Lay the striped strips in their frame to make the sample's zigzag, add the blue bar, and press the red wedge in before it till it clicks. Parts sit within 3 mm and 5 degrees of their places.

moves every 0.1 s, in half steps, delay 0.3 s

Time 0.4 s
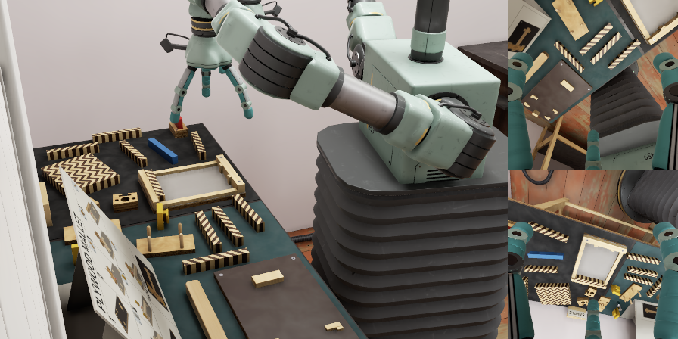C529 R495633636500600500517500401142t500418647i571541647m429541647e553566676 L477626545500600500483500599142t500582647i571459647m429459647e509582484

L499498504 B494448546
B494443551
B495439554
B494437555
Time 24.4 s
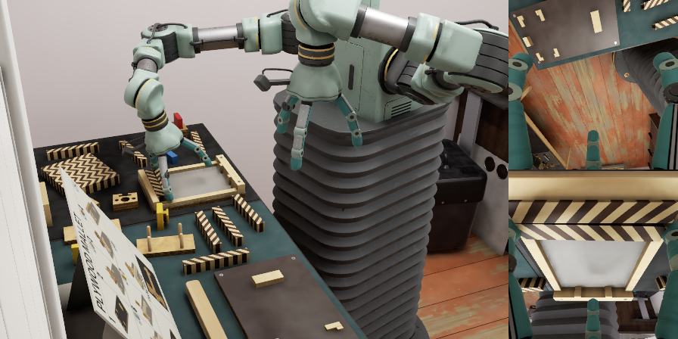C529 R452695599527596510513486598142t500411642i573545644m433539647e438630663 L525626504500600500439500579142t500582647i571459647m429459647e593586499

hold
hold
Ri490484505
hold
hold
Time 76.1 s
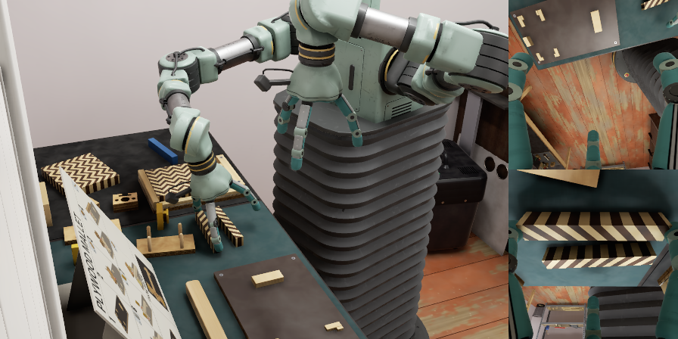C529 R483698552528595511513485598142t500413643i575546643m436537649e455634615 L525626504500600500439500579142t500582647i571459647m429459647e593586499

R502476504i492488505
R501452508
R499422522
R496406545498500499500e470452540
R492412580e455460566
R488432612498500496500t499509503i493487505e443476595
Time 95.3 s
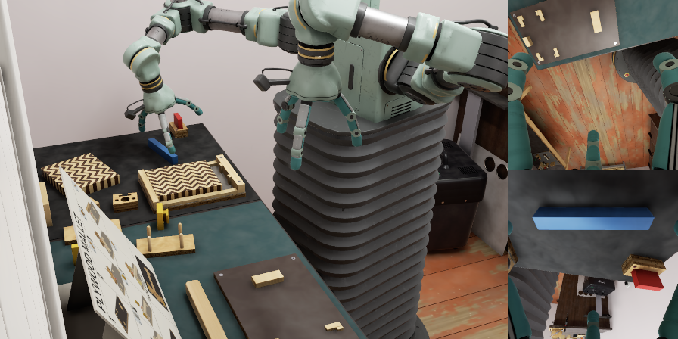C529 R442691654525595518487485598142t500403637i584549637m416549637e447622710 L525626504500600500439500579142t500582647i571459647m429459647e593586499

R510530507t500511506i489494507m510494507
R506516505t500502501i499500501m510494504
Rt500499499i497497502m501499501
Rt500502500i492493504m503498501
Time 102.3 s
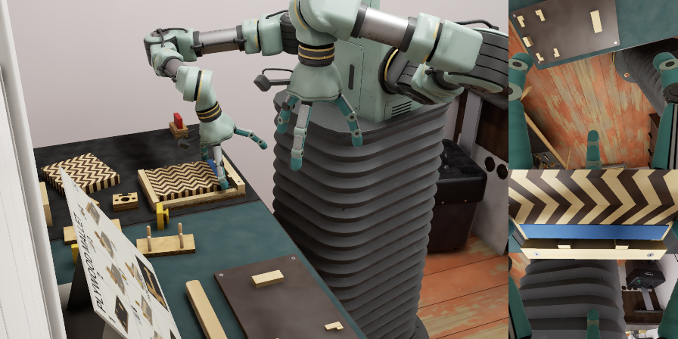C529 R485694612532594510513485598142t500404638i583548638m418547638e438636670 L525626504500600500439500579142t500582647i571459647m429459647e593586499

R444452606503544515500t500513508i490494508m509495507
R434474626502550517500i490494507m509495507
R430488635502552517500t500510505i489493506m510494506
R427496635504552518500t500507502i488493503m511494504
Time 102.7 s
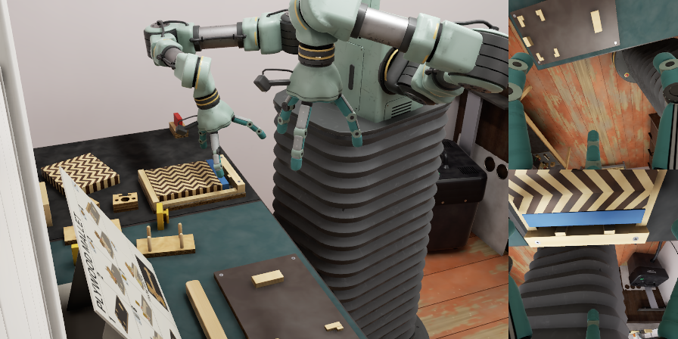C529 R482686616530595509520484597142t500405639i582548639m418547638e438630675 L525626504500600500439500579142t500582647i571459647m429459647e593586499

R427496635504552518500t500506501m510494502
R428498634505552519500t500504500i489494500m511494501
R428498634505552519500t500505500i490495500m510494500
R427498635505552519500t500509500i491495500m509495500
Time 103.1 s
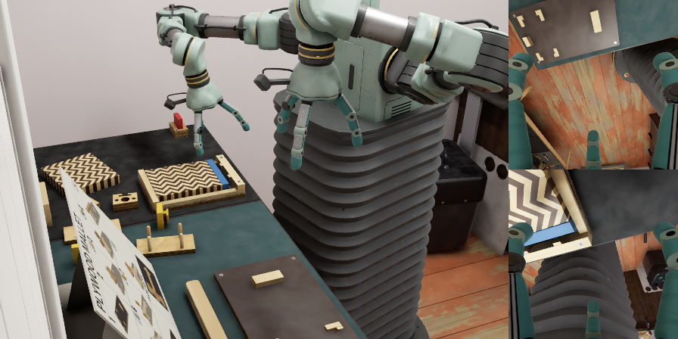C529 R472683635524597503546486588142t500420646i569540646m430541646e444626702 L525626504500600500439500579142t500582647i571459647m429459647e593586499

R427498635504552518500t500510500i490494500m509495500
R427498635504552518500t500509500i490494500m510495500
R429498632504552518500t500508500i490494500m509495500
R431498626504550518500t500508500i490494500m509494500
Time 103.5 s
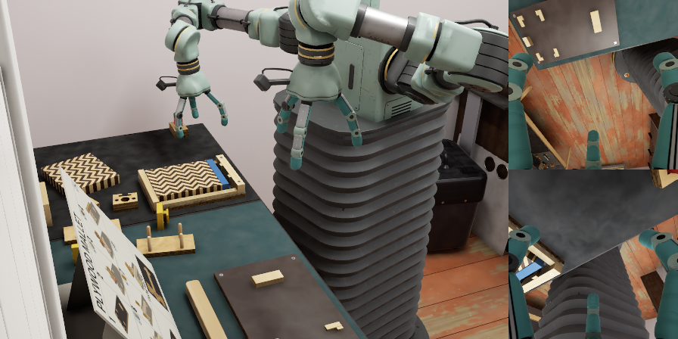C529 R460683655514599500569490571119t500427647i556533647m443533647e457624725 L525626504500600500439500579142t500582647i571459647m429459647e593586499

R443504608505542516500t500508500i490494500m510494500
R457508583503532512500t500509500i490494500m510494500e551500539
R474508551t500509500i490494500m510494500e525504519
R488504526502510504500t500509500i489494500m511494500
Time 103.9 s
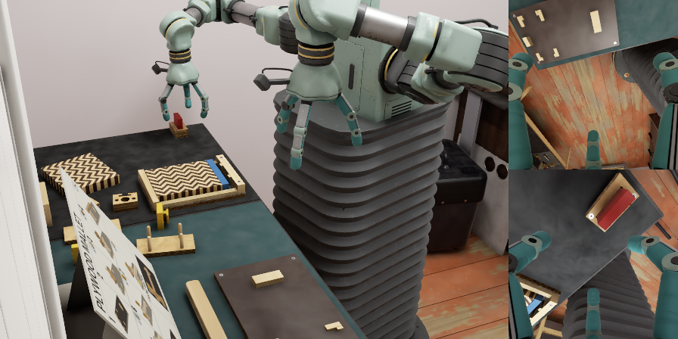C529 R449683675505600499587496549094t500439647i544526647m454527647e473623741 L525626504500600500439500579142t500582647i571459647m429459647e593586499

Rt500509500i490494500m511494500
Rt500511500i495497500m506497500
Rt500512500i496498500m505497500
Rt500513500m504498500
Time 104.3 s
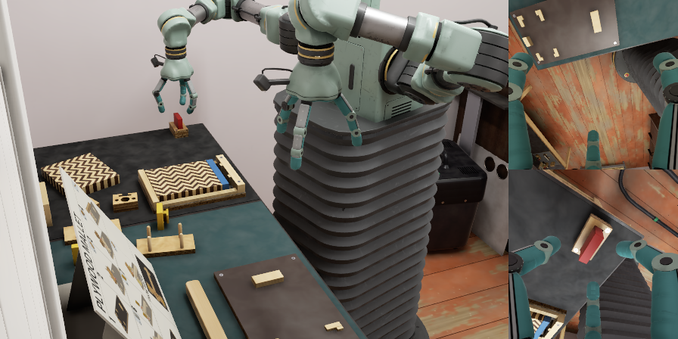C529 R443684686500600500593500537068t500450647i532519647m466520647e480623746 L525626504500600500439500579142t500582647i571459647m429459647e592586499

Rt500502499i496498499m504498499
Rt500504498i493496497m508495497
Rt500502499i499499499m502499499
R502496497t500507499i497498499m504497499
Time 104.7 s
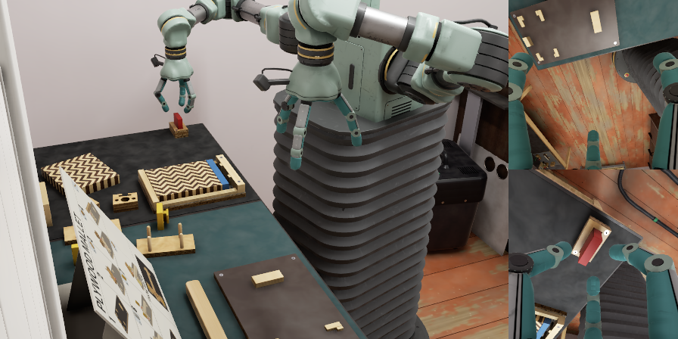C529 R443684686500600500593500536048t500465647i526515647m473515647e480623746 L525626504500600500439500579142t500582647i571459647m429459647e592586499

Rt500508499i494496498m506496498
Rt500508498i491495497m509495497
Rt500498501i504502501m496502501
R503498500t500497502i508505503m492505503
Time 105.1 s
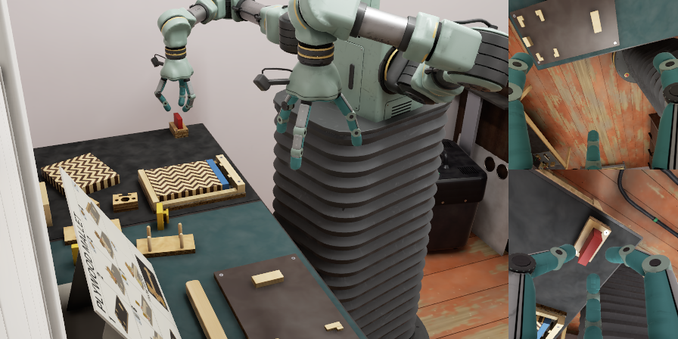C529 R443684686500600500593500536038t500469646i522513645m478513645e480623746 L525626504500600500439500579142t500582647i571459647m429459647e592586499

hold
hold
R504518501
R504536501t500504500i497498500m504498500
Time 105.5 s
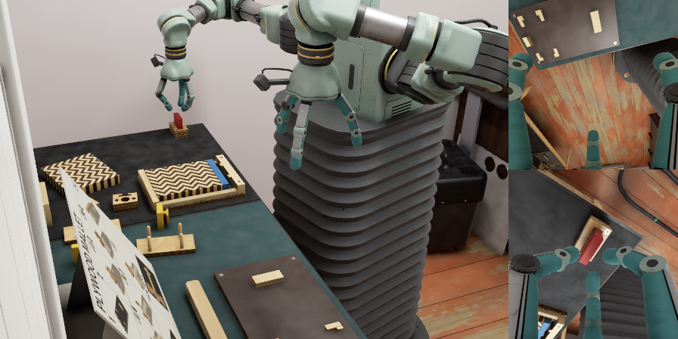C529 R443684686500600500593500536034t500472646i521512645m479512645e480623746 L525626504500600500439500579142t500582647i571459647m429459647e592586499

R504550501t500505500i496497500
R503548500t500505500i496497500m505497500
R503536500t500505500i496497500m504497500
R503520500499498502500t500505500i496498500m504497500
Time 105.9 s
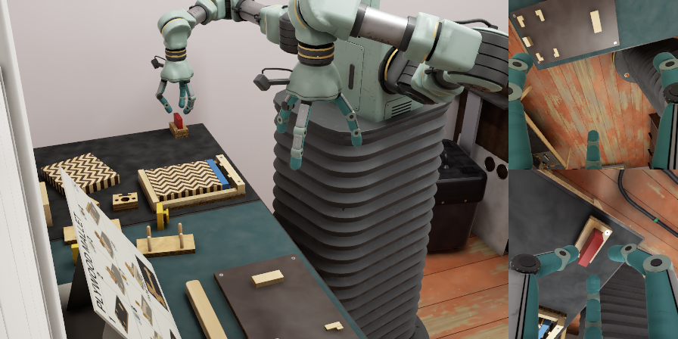C529 R443686686500600500593500536039t500472647i524514647m476514647e480623746 L525626504500600500439500579142t500582647i571459647m429459647e592586499

Rt500505500i495498500m505497500
Rt500505500i495498500m505498500
Rt500505500i495497500m505497500
Rt500499500i495497500m500499500
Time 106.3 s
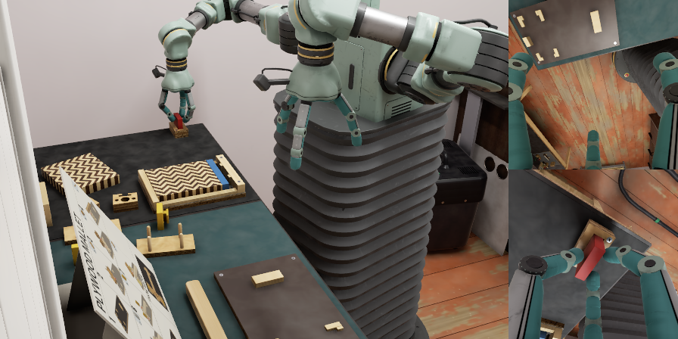C529 R444693686500600500593500537026t500479647i519511647m482510647e479623745 L525626504500600500439500579142t500582647i571459647m429459647e592586499

Ri495496499m499500499
Rt500499499i494496499
Ri495496499
Rt500508497i493495496m507495497
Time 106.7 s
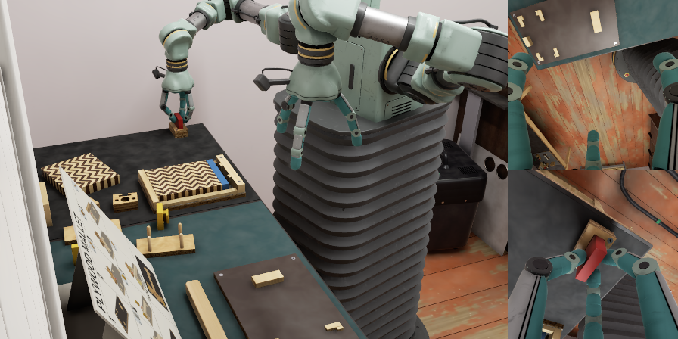C529 R444693686500600500593500537019t500482647i515509647m485509647e479623746 L525626504500600500439500579142t500582647i571459647m429459647e592586499

Rt500521490i479487484m523486486
Rt500531481i468480470m534480472
Rt500534477i470478468m530480471
R502496501i470478468m530480471
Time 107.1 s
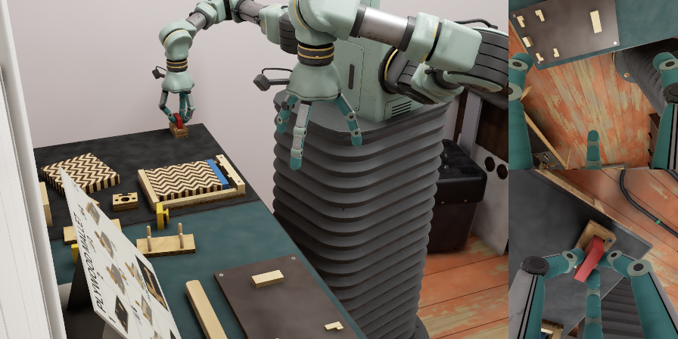C529 R444693686500600500593500537016t500480647i510507647m486508646e480623746 L525626504500600500439500579142t500582647i571459647m429459647e592586499

Rt500532479m529480471
hold
hold
R503474500
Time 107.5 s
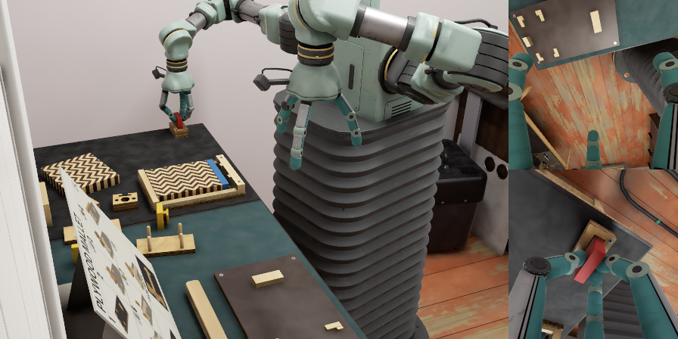C529 R444694686500600500593500537006t500483646i504507643m494507643e480623746 L525626504500600500439500579142t500582647i571459647m429459647e592586499

R504450495
R509422479
R516410457498500499500
R527424422497500498500
R536446394495500496500
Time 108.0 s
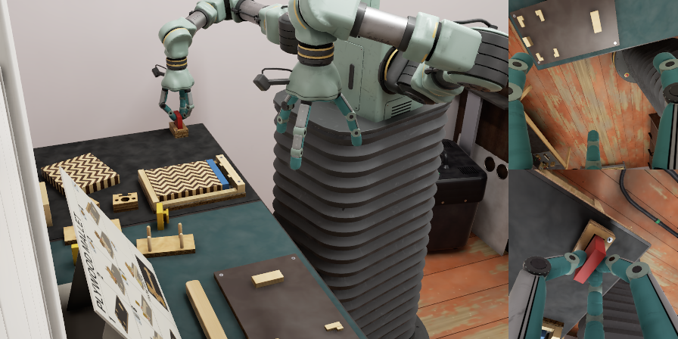C529 R443691686500600500593500537006t500483646i504507643m494507643e480623746 L525626504500600500439500579142t500582647i571459647m429459647e592586499

R546470374
R549486366494500498500
R556494364
R560496365494500498500e405502390 Le497500500
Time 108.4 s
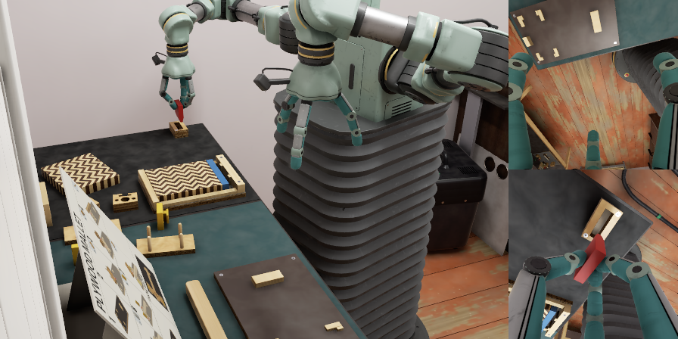C529 R446680676500600498593500537006t500483646i504507643m494507643e474623742 L525626504500600500439500579142t500582647i571459647m429459647e592586499

R566496367494500498500e408498380
R571496371494500498500e413498370
R574496373494500498500
R579498377494500498500
